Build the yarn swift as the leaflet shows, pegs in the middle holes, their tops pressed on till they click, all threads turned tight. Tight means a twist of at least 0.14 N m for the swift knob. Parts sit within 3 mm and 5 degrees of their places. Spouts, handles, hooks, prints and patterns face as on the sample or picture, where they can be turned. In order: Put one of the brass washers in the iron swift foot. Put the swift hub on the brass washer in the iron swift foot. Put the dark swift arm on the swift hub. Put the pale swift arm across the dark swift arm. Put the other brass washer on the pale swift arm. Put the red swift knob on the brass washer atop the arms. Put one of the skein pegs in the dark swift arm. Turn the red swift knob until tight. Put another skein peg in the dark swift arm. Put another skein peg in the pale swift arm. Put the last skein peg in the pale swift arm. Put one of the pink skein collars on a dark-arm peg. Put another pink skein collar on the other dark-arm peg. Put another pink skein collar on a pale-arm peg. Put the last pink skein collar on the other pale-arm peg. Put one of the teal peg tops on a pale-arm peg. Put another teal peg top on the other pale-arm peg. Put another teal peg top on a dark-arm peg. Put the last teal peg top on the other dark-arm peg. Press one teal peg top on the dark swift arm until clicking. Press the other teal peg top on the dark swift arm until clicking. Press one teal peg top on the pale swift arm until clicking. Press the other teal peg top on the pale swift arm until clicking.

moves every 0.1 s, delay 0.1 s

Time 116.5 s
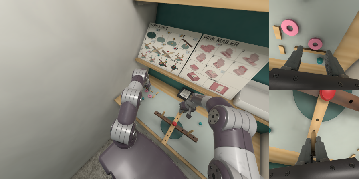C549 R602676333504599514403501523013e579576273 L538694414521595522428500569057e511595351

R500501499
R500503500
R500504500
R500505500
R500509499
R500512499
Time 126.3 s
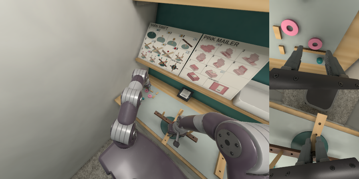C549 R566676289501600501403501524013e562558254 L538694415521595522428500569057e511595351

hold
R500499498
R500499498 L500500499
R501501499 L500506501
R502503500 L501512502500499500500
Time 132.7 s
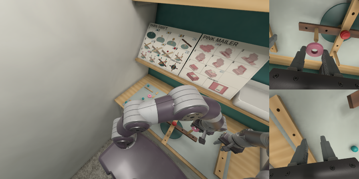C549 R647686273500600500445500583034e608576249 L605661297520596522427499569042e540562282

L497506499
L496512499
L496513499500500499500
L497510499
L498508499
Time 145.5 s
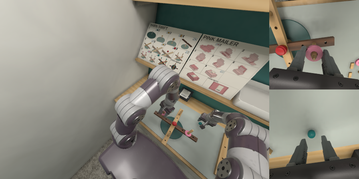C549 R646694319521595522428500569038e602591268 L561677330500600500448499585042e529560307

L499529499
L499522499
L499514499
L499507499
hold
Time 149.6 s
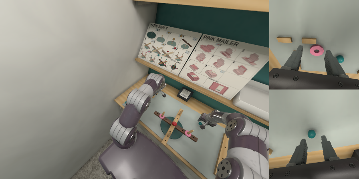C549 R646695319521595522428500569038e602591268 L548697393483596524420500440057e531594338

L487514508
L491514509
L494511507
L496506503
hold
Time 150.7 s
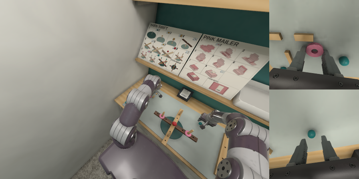C549 R646694319521595522428500569038e602591268 L543704397483596524420500440043e528600342

L499499499500500500490
L500499499
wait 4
L503493495500502500500
L508486489500505500500
L514480483500514500500
L520476478500525500500
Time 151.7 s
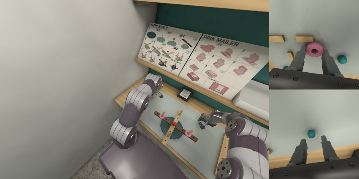C549 R646694319521595522428500569038e602591268 L545701395484596525416500445043e528597340

L527473472499534500500
L533471467498540500500
L536470463498543501500
L537470462498543501500
L536471461498543500500
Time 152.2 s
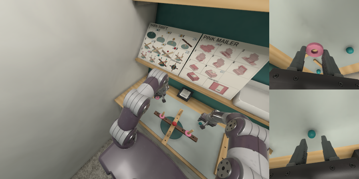C549 R646694319521595522428500569038e602591268 L563685377504596528401499517043e531577327

L536471462498544500500
L537471461499544500500
L537472460500544500500
L537474458500544499500
L537475457499544499500
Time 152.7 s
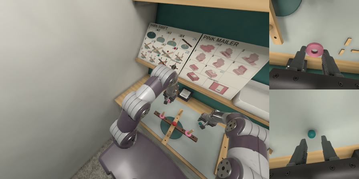C549 R646694319521595522428500569038e602591268 L580672359520596519436499577043e532567318

L537477457499544499500
L535479457499543498500
L531483461499538498500
L527487466499532499500
L520492475499523499500
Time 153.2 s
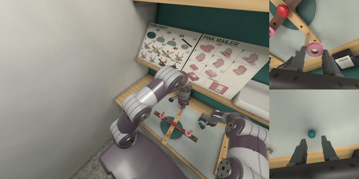C549 R646694319521595522428500569038e602591268 L599662337528596498510500600043e536564309

L512495484500515499500
L505497492500508499500
hold
hold
L499499499
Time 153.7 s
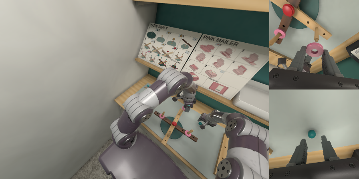C549 R646694319521595522428500569038e602591268 L603660333529596493524500597043e538564308

L499500499
L499505500
L497510502
L497512502
L497511502
L498509501
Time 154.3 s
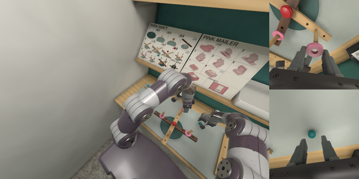C549 R646695319521595522428500569038e602591268 L602664333529596493524500597043e539566309

L498509500
L499513499
L499518499
L499524499
L499528500
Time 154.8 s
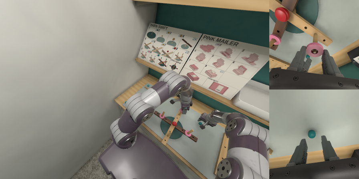C549 R646694319521595522428500569038e602591268 L602671333528596493524500597043e541570311

L498531499
L498529499
L499522499
L499514499
L499506499
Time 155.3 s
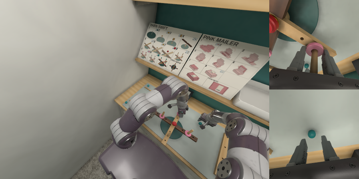C549 R646695319521595522428500569038e602591268 L602687333529596493524500597043e545580313

hold
hold
hold
hold
L499499500500500500515
hold
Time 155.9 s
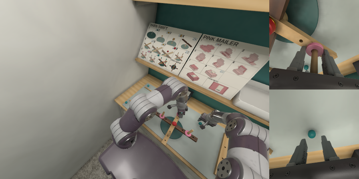C549 R646694319521595522428500569038e602591268 L602688333529596493524500597043e546581314

hold
hold
L499495499
L499486499
L499477499
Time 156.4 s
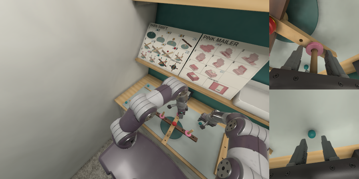C549 R646695319521595522428500569038e602591268 L602687333529596493524500597058e545580313

L499472499
L496472500500495500500
L491476500500487501500
L482479501500477502500
L470479501500468502500
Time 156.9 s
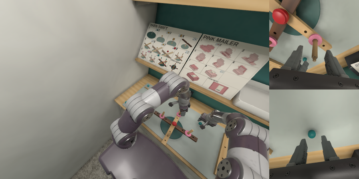C549 R646695319521595522428500569038e602591268 L598673334528596499505500600058e539568309

L459478503499460502500
L450479504499454503500
L445483506498451504500
L443488507497450504500
L442493510497449504500
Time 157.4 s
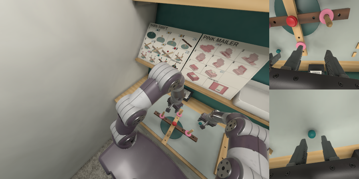C549 R646694319521595522428500569038e602591268 L576664336519597514438501578058e528556304

L441498511497450503500
L442503513497450502500
L442508515497450502500
L444514516498450502500
L446519517499449501500
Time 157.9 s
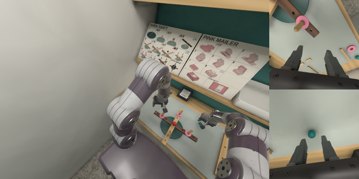C549 R647694319521595522428500569038e602591268 L543666344499599517401500490058e516553306

L449523518499449500500
L451525519500450500500
L452527519500450501500
L453529518500450501500
L454530517500450501500
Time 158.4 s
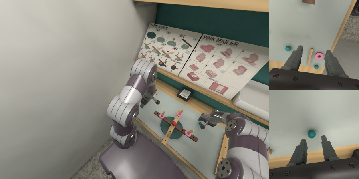C549 R647694319521595522428500569038e602591268 L521678352487599509440500420058e512559316

L454529516501451500500
L458526514501455500500
L465522511501462500500
L473516508501471500500
L481511505501481500500
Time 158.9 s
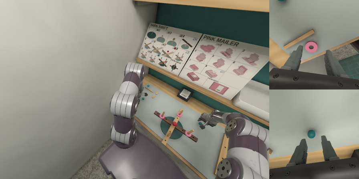C549 R647694319521595522428500569038e602591268 L501692360485599497514499401058e503572331

L489506503501489500500
hold
L499499499
hold
hold
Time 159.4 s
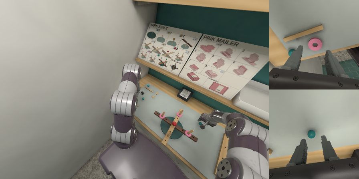C549 R647694319521595522428500569038e602591268 L497694361486599496528500404058e500575334

Re500502500 L499507498e502505507
L498514497500499500500
L498518497
L498518497
L498515497
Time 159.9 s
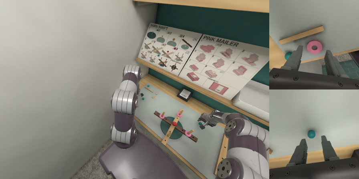C549 R647695319521595522428500569038e602591268 L496701360486599495529500404058e500579337

L498511498
L499506498
hold
hold
L500499499501500500460
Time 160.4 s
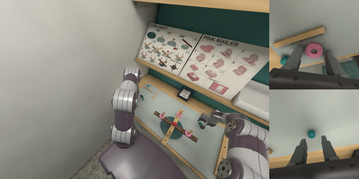C549 R647695319521595522428500569038e602591268 L495705360486599495529500404058e500583339

L500499499500500500460
L500499500500500500460
L499499500500500500490
L499499499501500500490
L500499499501500500490
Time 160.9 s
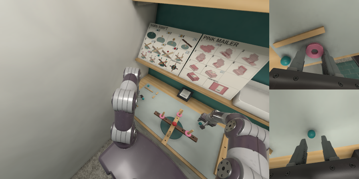C549 R647695319521595522428500569038e602591268 L495705360486599496529500404042e500583339

hold
hold
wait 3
L501491499
L503483498500502500500
L510478493500507500500
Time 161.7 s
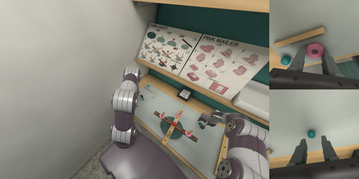C549 R647695319521595522428500569038e602591268 L496703360486599496529500404042e500580337

L517477486499513501500
L525475478499518501500
L532473471499522500500
L536473467499524500500
L537475465499524500500
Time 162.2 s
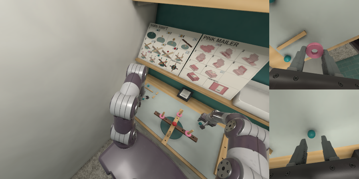C549 R647695319521595522428500569038e602591268 L506692352484599500504501400042e506570327

L538477464499524499500
L538478463499525499500
L538479463499524500500
L537479463499524500500
L537480462498524499500
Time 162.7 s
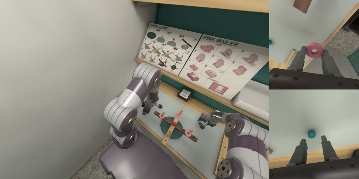C549 R647695319521595522428500569038e602591268 L525679335485599507460501408042e515560308

L538481462498525499500
L538481461498525499500
L537482460498524500500
L537482460499524500500
L537483460499524499500
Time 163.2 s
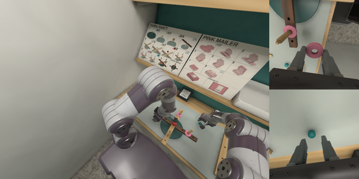C549 R647695319521595522428500569038e602591268 L545669315489599512424500435042e518553293

L535484463498523499500
L531486466498521500500
L523490475499516500500
L514493483499510499500
L507496491
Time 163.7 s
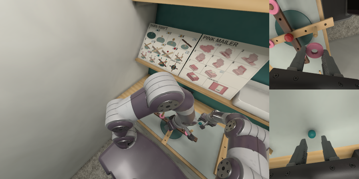C549 R646695319521595522428500569038e602591269 L562662297495599515405499469042e521551284

hold
hold
hold
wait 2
L498500500
hold
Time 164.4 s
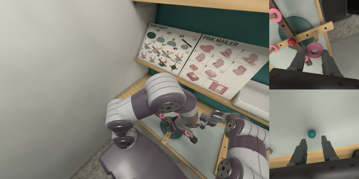C549 R646695319521595522428500569038e602591268 L563661296496599514404500471042e521551283

hold
hold
L500504496
L500509493
L500511492500501500500
L500510493
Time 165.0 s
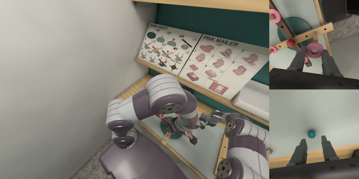C549 R646695319521595522428500569038e602591268 L563664294495599514404500471042e524553282

L500509495
L500510498
L499513500
L499518500
L499524500
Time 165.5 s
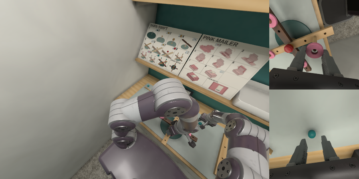C549 R647695319521595522428500569038e602591268 L564670293495599514404499472042e529557282

L499529500
L499531500
L498529500
L498522500
L498514499
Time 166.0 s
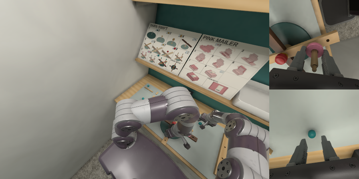C549 R646695319521595522428500569038e602591268 L563686293495599514404499472042e537567283

L499507499
hold
hold
hold
hold
L499499500500500500515
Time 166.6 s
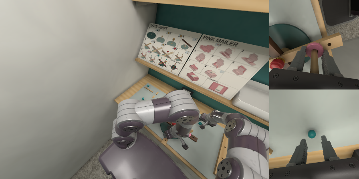C549 R646695319521595522428500569038e602591268 L564689293496599514404500472042e538568283

hold
hold
L499499499
L499498499
L499491500
L499482500
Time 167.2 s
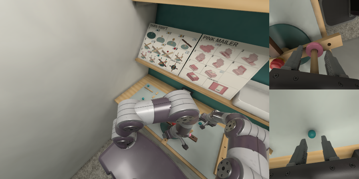C549 R646695319521595522428500569038e602591268 L564688293495599514404500472057e538568283

L498476500
L497473500
L494476505
L491480512499500500500
L481485523498501500500
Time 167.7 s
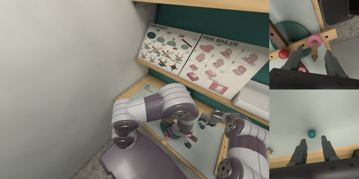C549 R646695319521595522428500569038e602591269 L562676295496599514404500472057e529558284

L473488533498502500500
L466492539497502499500
L464495541497502499500
L463498541497502500500
L463500541497502500500
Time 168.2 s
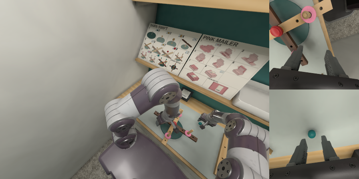C549 R647695319521595522428500569038e602591268 L548671313498600508403500475057e518553295

L462502540497502500500
L461504539498503500500
L461506539498503500500
L460508539498502500481
L460510538499502501500
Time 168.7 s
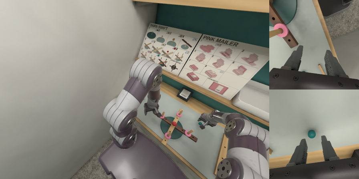C549 R647695319521595522428500569038e602591268 L530673332500600501402501479057e511553307

L459512537500502501500
L459514536501502501500
L459516536501502501500
L459518535501502501500
L459519534501502501500
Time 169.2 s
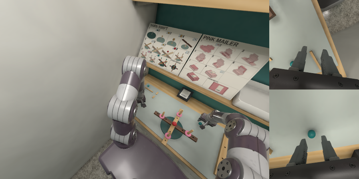C549 R647695319521595522428500569038e602591268 L508681353501600499401501483038e499561326

L460520532502502501500
L460521531502502501500
L461521529501502501500
L464520526500502501500
L472516520500502501500
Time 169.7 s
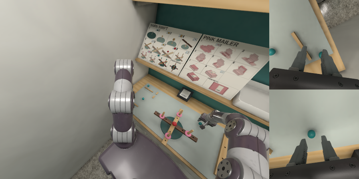C549 R647695319521595522428500569038e602591268 L490691368501600500401501487038e489571337

L481510514
L490504506
hold
hold
hold
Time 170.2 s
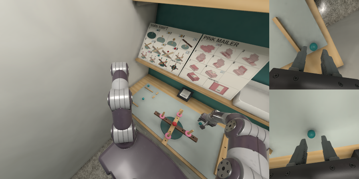C549 R647695319521595522428500569038e602591268 L481695375500600500401500488038e484577341

hold
hold
L501499498
hold
hold
hold
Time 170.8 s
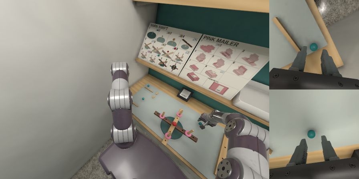C549 R647695319521595522428500569038e602591268 L481696374500600500401500488038e484577341

L501506499
L501513499
L500517499
L500517499
L500514498
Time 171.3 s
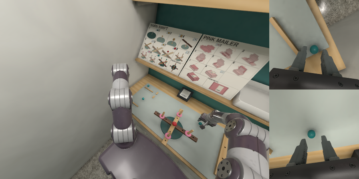C549 R647695319521595522428500569038e602591268 L481700375500600500401500488038e484581344

L500509499
L500504499
hold
hold
L500498499500500500462
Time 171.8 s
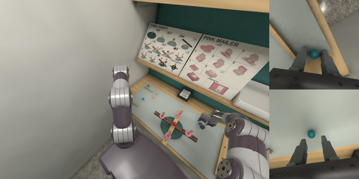C549 R647695319521595522428500569038e602591268 L482705374500600500401500488038e484585345

hold
L500499499
hold
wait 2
L500492498
L502484497501501500500
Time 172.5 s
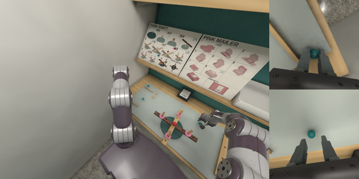C549 R647695319521595522428500569038e602591268 L481705375500600500401500488024e484585345

L508479492500505500500
L516477485500508501500
L526476476500511500500
L533475469499513500500
L537476466498514500500
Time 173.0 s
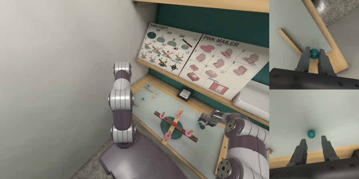C549 R647695319521595522428500569038e602591268 L490694367500600501400500501024e491572337

L538477465498514500500
L538479463498514499500
L538480462498515499500
L538481462498515500500
L538481463498514500500
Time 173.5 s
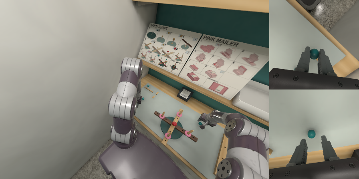C549 R647695319521595522428500569038e602591268 L509683349499600499404499527024e504560322

L538482462499514499500
L538483462499514499500
L538484461499515499500
L538485461499515499500
L538486460499514499500
